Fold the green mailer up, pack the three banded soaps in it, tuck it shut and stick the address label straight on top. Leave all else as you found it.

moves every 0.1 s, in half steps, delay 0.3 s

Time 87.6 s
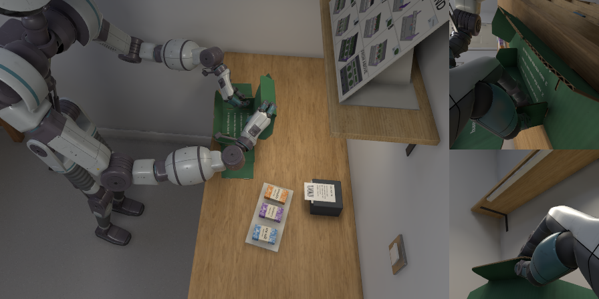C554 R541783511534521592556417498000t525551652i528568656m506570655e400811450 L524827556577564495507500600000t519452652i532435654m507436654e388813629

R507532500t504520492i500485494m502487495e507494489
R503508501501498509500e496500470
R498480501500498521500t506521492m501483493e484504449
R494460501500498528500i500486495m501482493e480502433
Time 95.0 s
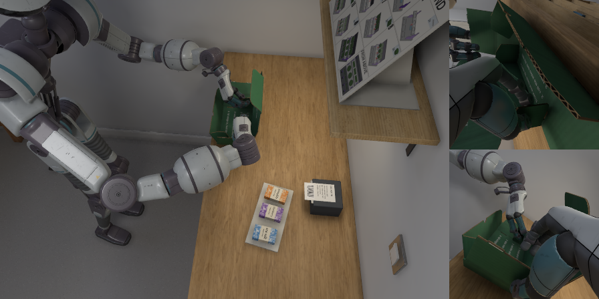C554 R516808496502593537503462593057t521520653i530598654m506598654e416776408 L524828556577564495507500600000t519454652i537436653m505438653e387812630

R507502540
R508504534496500500500t501500500
R507508533
R508508530e510496513
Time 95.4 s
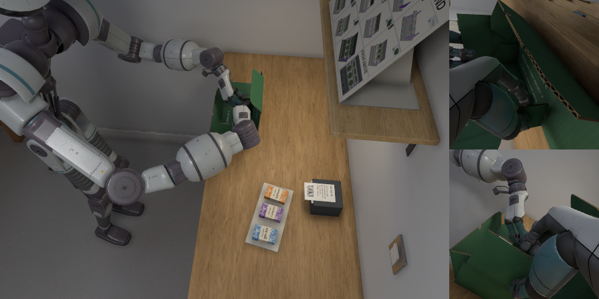C554 R516806506502595532503468595057t521520653i530598654m506598654e420774413 L524828556577564495507500600000t519454652i537436653m505438653e387812630

R506510526
R506508522
R505508516
R505500501503500501500
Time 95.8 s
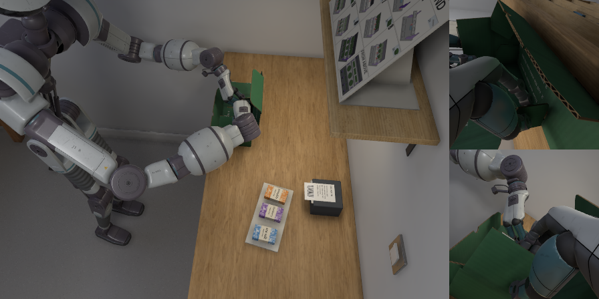C554 R517807512502595530503469595060t522517653i530598654m506598654e422773417 L524828556577564495507500600000t519454652i537436653m505438653e387812630

R504488484t500506500
R504472459504500500500t500507500
R504456435504500500500t500507500
R505448414505504501500
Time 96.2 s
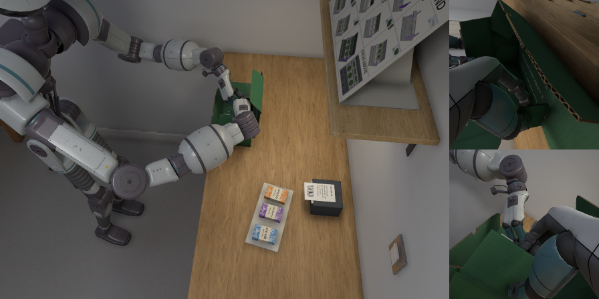C554 R517806514502595531504469595062t522515653i530598654m506598654e423773418 L524828556577564495507500600000t519454652i537436653m505438653e387812630

R506446406505508504500e476476440
R508454410504512507500t499500500e477476441
R508464426501514506500t499498500
R507484457500510504500t499497500
